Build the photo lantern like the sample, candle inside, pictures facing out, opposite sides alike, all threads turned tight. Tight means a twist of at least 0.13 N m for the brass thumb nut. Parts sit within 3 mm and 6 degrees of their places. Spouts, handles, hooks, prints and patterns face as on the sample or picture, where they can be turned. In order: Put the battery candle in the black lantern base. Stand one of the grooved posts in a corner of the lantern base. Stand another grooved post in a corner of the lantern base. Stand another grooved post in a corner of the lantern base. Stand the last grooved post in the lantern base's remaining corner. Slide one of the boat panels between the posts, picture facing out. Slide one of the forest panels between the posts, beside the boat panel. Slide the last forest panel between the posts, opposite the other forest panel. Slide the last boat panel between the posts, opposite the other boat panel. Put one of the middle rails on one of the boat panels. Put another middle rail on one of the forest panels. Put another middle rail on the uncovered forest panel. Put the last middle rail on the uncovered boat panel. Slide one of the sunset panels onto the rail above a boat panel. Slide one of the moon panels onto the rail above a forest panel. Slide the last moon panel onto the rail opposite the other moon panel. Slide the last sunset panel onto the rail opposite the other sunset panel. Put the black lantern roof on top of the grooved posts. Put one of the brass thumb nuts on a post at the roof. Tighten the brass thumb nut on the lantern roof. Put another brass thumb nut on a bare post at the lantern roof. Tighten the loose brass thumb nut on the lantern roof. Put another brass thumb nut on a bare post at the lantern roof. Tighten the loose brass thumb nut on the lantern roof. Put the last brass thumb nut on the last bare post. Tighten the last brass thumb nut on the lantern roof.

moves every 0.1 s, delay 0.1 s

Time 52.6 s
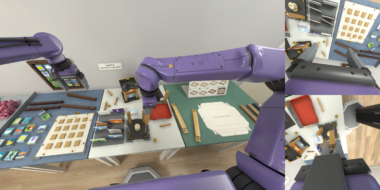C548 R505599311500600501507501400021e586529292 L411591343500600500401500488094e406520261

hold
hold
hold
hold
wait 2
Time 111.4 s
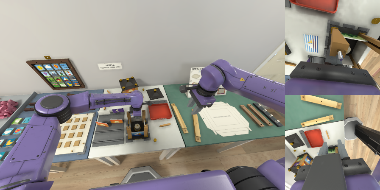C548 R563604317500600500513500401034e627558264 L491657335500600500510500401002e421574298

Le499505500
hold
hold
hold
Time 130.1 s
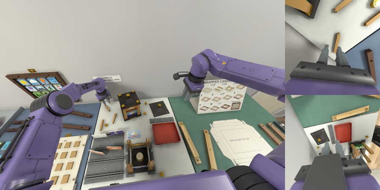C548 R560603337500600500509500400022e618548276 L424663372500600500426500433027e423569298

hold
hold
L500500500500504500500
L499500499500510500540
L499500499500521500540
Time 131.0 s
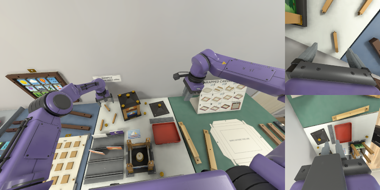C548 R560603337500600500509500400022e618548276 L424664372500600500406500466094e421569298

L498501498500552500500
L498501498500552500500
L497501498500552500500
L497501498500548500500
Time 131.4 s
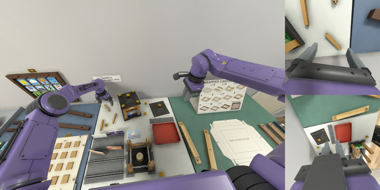C548 R560603337500600500509500400022e618548276 L423664371500600500404500527094e419570297

L498502498500542500500
L499501499500531500500
L499501499500521500500
L499500500500511500500
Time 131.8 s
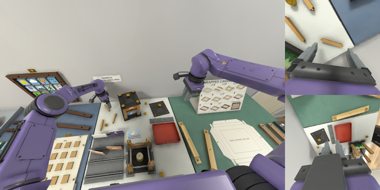C548 R560603337500600500509500400022e618548276 L422665371500600500426500568094e416571296

hold
hold
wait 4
L499503498
L498508496500501500500
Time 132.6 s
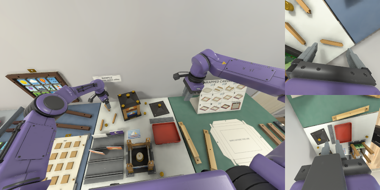C548 R560603337500600500509500400022e618548276 L422665371500600500431500572094e416571296

L497516494
L496521493500502500500e494511498
L496523493
L497521495
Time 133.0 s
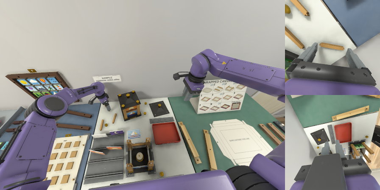C548 R560604337500600500509500400022e618548276 L421670369500600500432500573094e415573296

L498515497500501500500
L500510499
hold
L500502500
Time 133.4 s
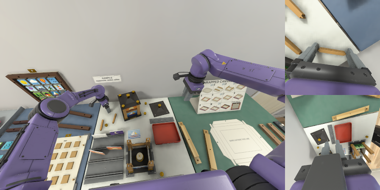C548 R560604337500600500509500400022e618548276 L421675368500600499433500574094e415577296

hold
L499500500501500500488
hold
hold
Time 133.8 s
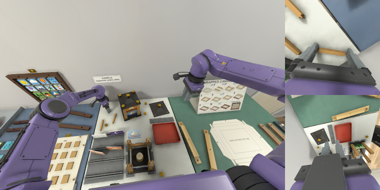C548 R560604337500600500509500400022e618548276 L421676368500600500433500574088e415578296

hold
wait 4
L500495499
L500490499499501500500
L500482499497505503500
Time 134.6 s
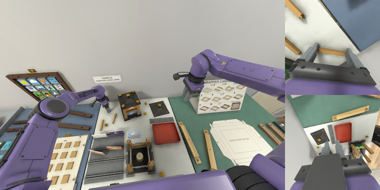C548 R560604337500600500509500400022e618548276 L420675368500600500433500574088e414577296

L500477498495511506500
L499473498492521512500
L497474496490530517500
L497475497489537523500
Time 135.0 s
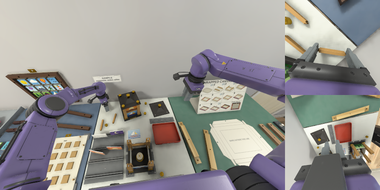C548 R560604337500600500509500400022e618548276 L420667367491599495445500584088e416573296

L496477498490541527500
L496477500493543529500
L495477502497545530500e521469499
L496477503501545530500e519463496
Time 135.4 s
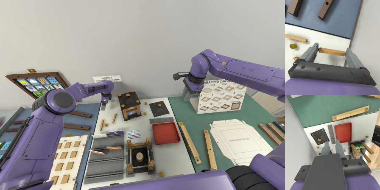C548 R560604337500600500509500400022e618548276 L419660366459591497491499600088e425567298

L498477505505545530500e521462494
L500479506510544529500e526462492
L501483507513544527500e530469492
L503493507515541524500e531482495
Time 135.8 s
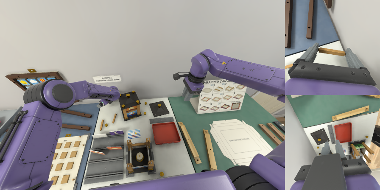C548 R560604337500600500509500400022e618548276 L418652368436571531543499590088e432554297

L504505506515537520500e527500500
L506522504513530514500e519518506
L505534503510522509500e511533510
L504540502506513505500e505540511
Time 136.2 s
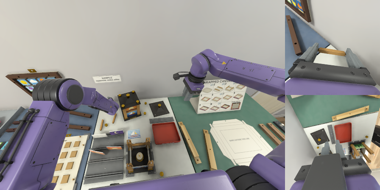C548 R560603337500600500509500400022e618548276 L419654370443548567576500565088e441552296

L502540501
L501532501
L501525500
L500516500
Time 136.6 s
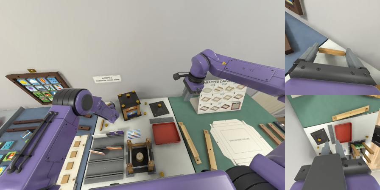C548 R560604337500600500509500400022e618548276 L420667371447544573581500559088e443564299

L500510499
hold
L500502500
hold
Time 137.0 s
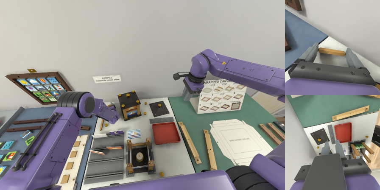C548 R560604337500600500509500400022e618548276 L420671371447544573581500559088e443569299

hold
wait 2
L499502500
L499504500
L499506500
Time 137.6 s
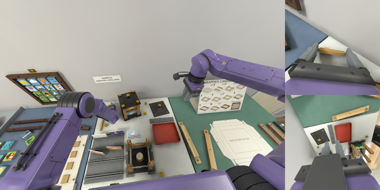C548 R560604337500600500509500400022e618548276 L420671371447544573581500559088e443569299

L500507500
hold
hold
L500500500
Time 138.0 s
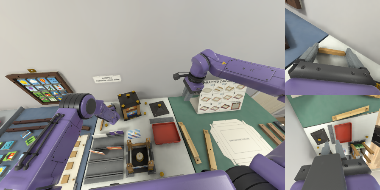C548 R560604337500600500509500400022e618548276 L420673371447544573581500559088e443571300

hold
hold
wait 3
L500500500500500500510
hold
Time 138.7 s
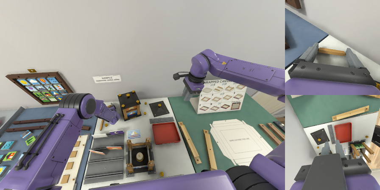C548 R560604337500600500509500400022e618548276 L420673371447544573581500559089e443571300

hold
L500500500497500498500
L500499500492500494500
L499499500484500489500
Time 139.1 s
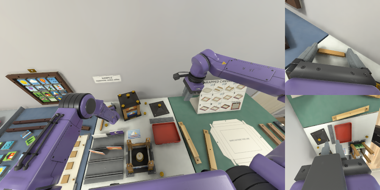C548 R560604337500600500509500400022e618548276 L420673371448546572581500559094e443571300

L499498499477500484500
L499497499474500481500
L501496499474500481500
L502496500476500482500
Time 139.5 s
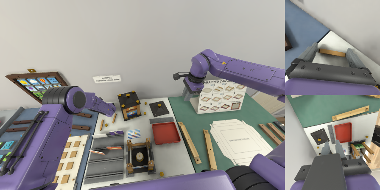C548 R560604337500600500509500400022e618548276 L419673370458571556581501559094e437562299

L503496500476500482500
L503495500474500480500
L502494497471501478500
L501491492470501478500
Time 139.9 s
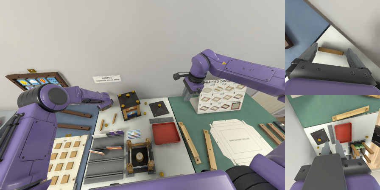C548 R560604337500600500509500400022e618548276 L420671371475591533580501560094e424559297

L501489487472501479500
L503489482479501484500
L504489480486501489500
L503492482
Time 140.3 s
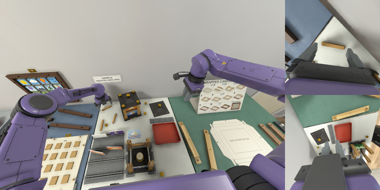C548 R560604337500600500509500400022e618548276 L421667367497600504581500559094e410569294

L501494486
L500497491
hold
L500500499499500500500
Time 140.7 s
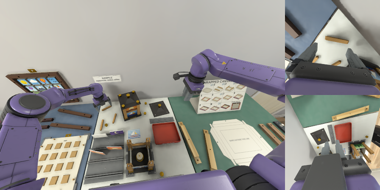C548 R560603337500600500509500400022e618548276 L422665362500600501581500559094e407566292

L500500500
hold
hold
hold
L501500501500495500500
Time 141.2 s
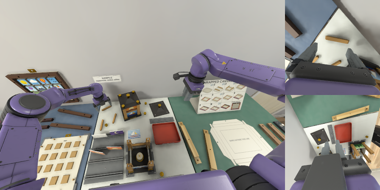C548 R560604337500600500509500400022e618548276 L421665362500600500581500559094e407566292

L501500502500490500460
L503499503500479500460
L504499504500469500460
L506498506500459500472
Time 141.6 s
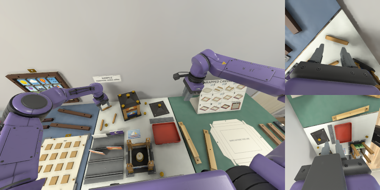C548 R560604337500600500509500400022e618548276 L422665363500600500571500570045e408566292

L506498508500452500500
L507498509500449500500
L506498509500447500500
L506498509500447500500
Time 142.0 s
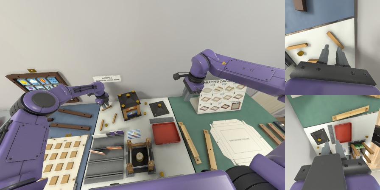C548 R560604337500600500509500400022e618548276 L424665365500600500523500597027e413565295

L506498508500448500500
L507498508500451500500
L506498507500457500500e510503503
L504498505500468500500e507503503
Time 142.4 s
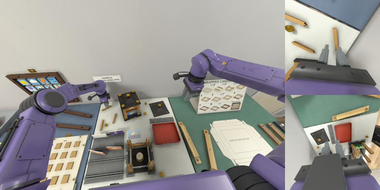C548 R560604337500600500509500400022e618548276 L426664368500600500464500593027e419565297

L502499503500478500500
L501500501
L501500501500495500500
L501500500
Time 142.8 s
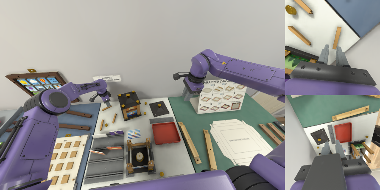C548 R560604337500600500509500400022e618548276 L427664369500600500442500581027e421566297

hold
hold
L499500500500496500500
L498500500500490500540
L497500500500480500540
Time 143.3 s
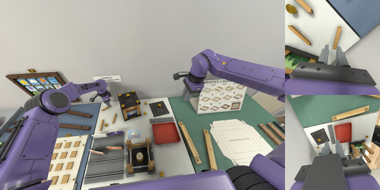C548 R560604337500600500509500400022e618548276 L427664369500600500440500580027e421566297

L495501500500470500540
L494501500500460500534
L492501501500453500500
L492501501500449500500
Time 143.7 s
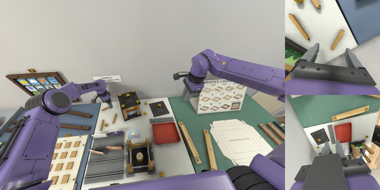C548 R560604337500600500509500400022e618548276 L426664369500600500419500558094e422566297

L492501501500448500500
L492501501500448500500
L492501501500449500500
L493501501500453500500
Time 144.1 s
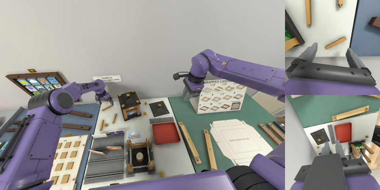C548 R560604337500600500509500400022e618548276 L423665370500600500400500502094e424566298

L493501500500458500500
L495501500500468500500
L497500500500479500500
L499500500500489500500
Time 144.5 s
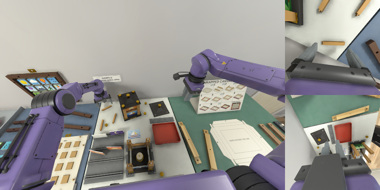C548 R560604337500600500509500400022e618548276 L421665370500600500412500452094e426566298

hold
hold
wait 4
L500504498
L501508496
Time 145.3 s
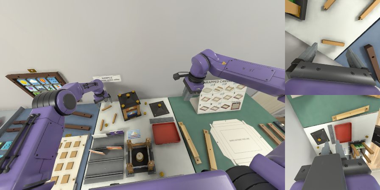C548 R560604337500600500509500400022e618548276 L421665370500600500417500444094e426566298

L502516494
L504521493500499500500
L504523493
L503521494
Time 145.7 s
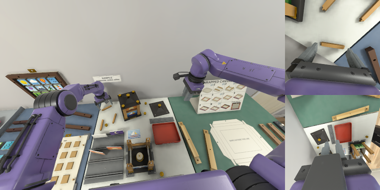C548 R560604337500600500509500400022e618548276 L421669369500600500417500444094e427568299

L501515496
L500510498
L500504500
hold
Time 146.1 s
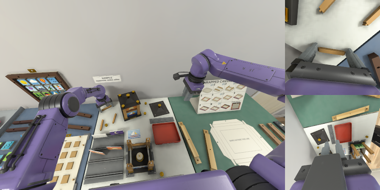C548 R560604337500600500509500400022e618548276 L422675367500600500418500443094e427571299

hold
L500500500500500500488
hold
hold
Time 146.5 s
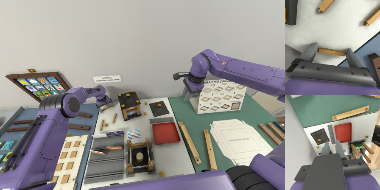C548 R560604337500600500509500400022e618548276 L422676367500600500418500443088e427571299

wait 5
L500495500
L500490499499502500500
L501482497497507499500
L502476493495515497500
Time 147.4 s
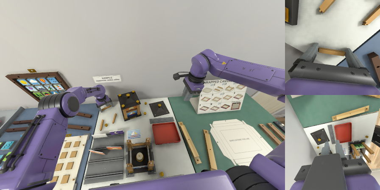C548 R560604337500600500509500400022e618548276 L422674367500600500417500444088e427570299

L502474489491527496500
L502475484487537495500
L502478479483546496500
L501479478481551498500
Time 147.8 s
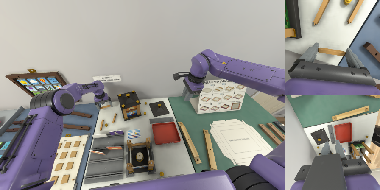C548 R560604337500600500509500400022e618548276 L423665363503599489404500474088e425566298

L500480479480554501500
L499481481480554504500
L496480487481554507500
L495480493483554510500
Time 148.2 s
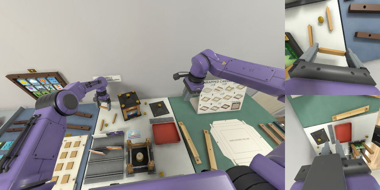C548 R560604337500600500509500400022e618548276 L423659356488594469407500536088e427568299

L494480501485554513500e523493501
L493480507487554515500
L494479511489554517500
L494479514492554519500
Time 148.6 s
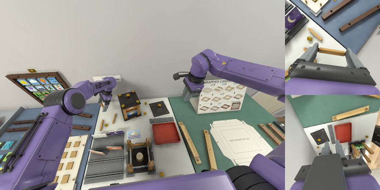C548 R560604337500600500509500400022e618548276 L420652356454584472447500585088e435566299

L495480516495554520500
L496481517498555520500e522460488
L497486518502555520500e517462486
L499492518505554519500e509469488
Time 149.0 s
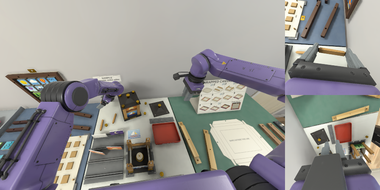C548 R560604337500600500509500400022e618548276 L418645362428569507509500600088e443555297

L501506518507552518500e502485494
L504520517509549515500e495502501
L506538514508542511500e490522509
L507549510508533507500e490536513
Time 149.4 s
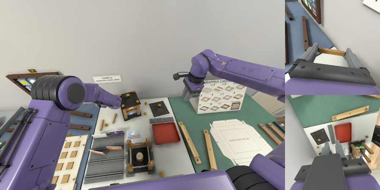C548 R560604337500600500509500400022e618548276 L419647368434551555564500577088e445548294

L505551507506521504500
L502548504504511502500
L501538502
L500528500
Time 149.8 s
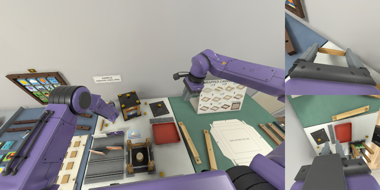C548 R560604337500600500509500400022e618548276 L420664370447544572581500559088e443561298

L500518500
L499512499
hold
hold
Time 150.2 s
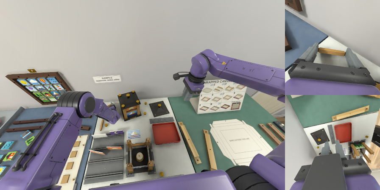C548 R560604337500600500509500400022e618548276 L420671370447544573581500559088e443568299

L500500500
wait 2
L500501500
L500504500
L500506500
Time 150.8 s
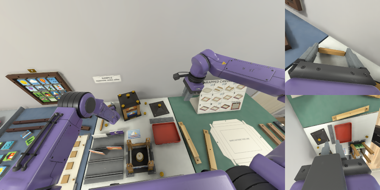C548 R560604337500600500509500400022e618548276 L420671370447544573581500559088e443569299

L500507500
L500505500
L500503500
L500500500
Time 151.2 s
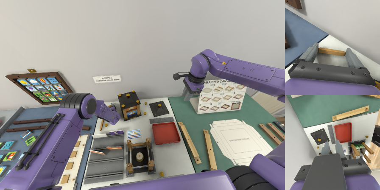C548 R560604337500600500509500400022e618548276 L420673370447543573581500559088e443571300

hold
hold
hold
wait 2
L500500500500500500510
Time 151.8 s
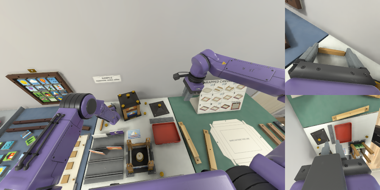C548 R560604337500600500509500400022e618548276 L420673370447544573581500559088e443571300

hold
hold
hold
L500500500499500499500
L500500500496500497500
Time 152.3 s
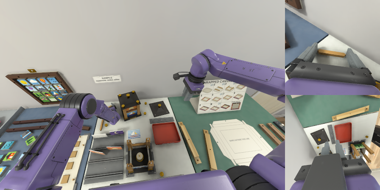C548 R560604337500600500509500400022e618548276 L420673370447544573581500559094e444571300

L500499500492500494500
L499498500484500488500
L498498499477500484500
L499497499474500481500
